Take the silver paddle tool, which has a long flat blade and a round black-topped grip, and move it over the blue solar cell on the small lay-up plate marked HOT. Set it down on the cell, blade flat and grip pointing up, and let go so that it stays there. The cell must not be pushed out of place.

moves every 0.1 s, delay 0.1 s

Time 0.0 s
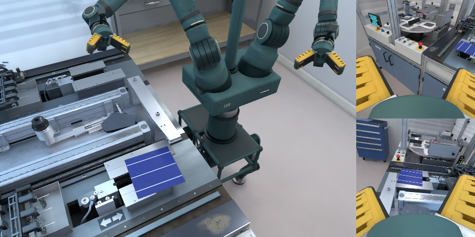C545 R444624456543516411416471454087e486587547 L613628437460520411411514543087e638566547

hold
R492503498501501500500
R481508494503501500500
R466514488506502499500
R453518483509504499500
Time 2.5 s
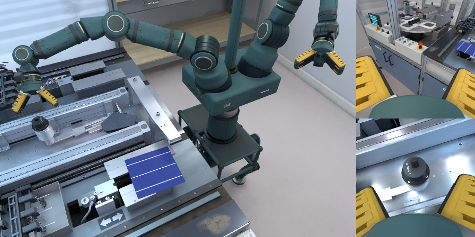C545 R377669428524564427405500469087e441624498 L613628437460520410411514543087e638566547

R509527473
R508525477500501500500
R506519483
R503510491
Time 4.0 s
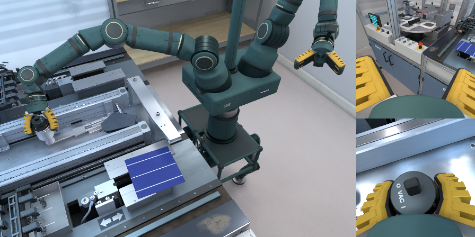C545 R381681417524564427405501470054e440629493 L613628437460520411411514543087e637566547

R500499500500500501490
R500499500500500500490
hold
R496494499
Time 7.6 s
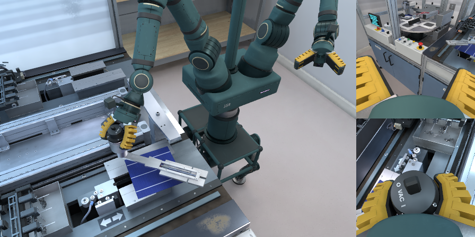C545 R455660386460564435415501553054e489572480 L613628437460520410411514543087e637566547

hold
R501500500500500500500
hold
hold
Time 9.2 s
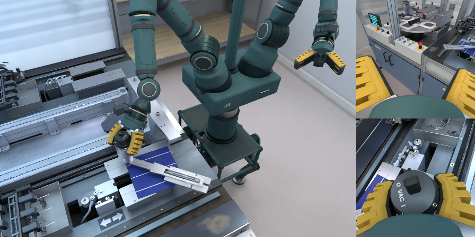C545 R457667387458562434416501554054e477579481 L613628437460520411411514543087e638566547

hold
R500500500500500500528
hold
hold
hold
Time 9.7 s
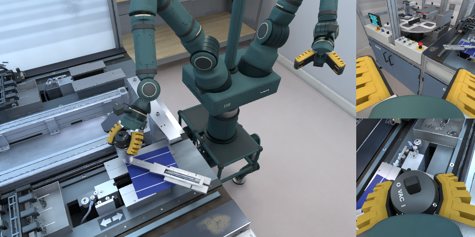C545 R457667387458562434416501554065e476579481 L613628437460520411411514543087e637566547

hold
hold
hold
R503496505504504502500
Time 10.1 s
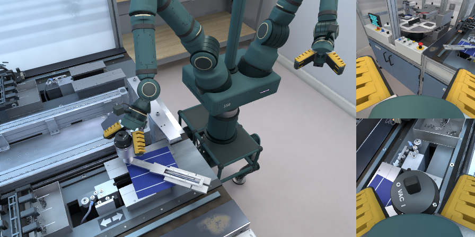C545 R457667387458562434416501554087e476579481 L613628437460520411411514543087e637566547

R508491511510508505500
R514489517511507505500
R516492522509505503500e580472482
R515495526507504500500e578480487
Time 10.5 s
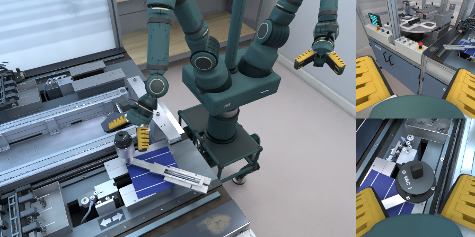C545 R461664392450567445421490560087e493571476 L614628437460520410411514543087e638566547

R516494527505502497500e566486497
R515495526503501494500e545491507
R512496522502500492500e525493512
R507499514501500493500e511496510
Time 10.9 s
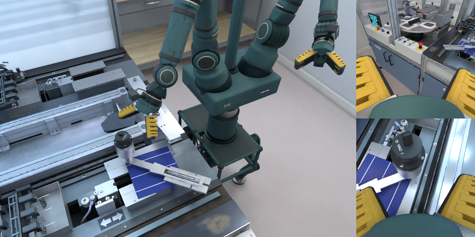C545 R467662403452572450422490562087e519565475 L614628437460520410411514543087e637566547

R503500506500500496500e504498505
Re501500501
hold
hold
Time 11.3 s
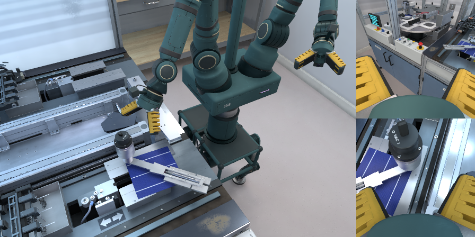C545 R469662405456575450421494561087e522564478 L613628437460520411411514543087e638566547

hold
hold
hold
hold
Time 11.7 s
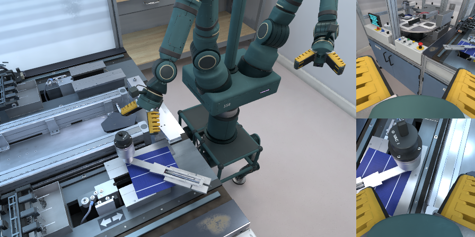C545 R468662405456575450421494561087e522564478 L613628437460520411411514543087e638566547

hold
hold
hold
hold
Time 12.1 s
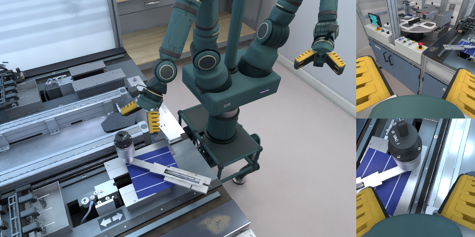C545 R468662405456575450421494562087e522564478 L613628437460520411411514543087e638566547

done
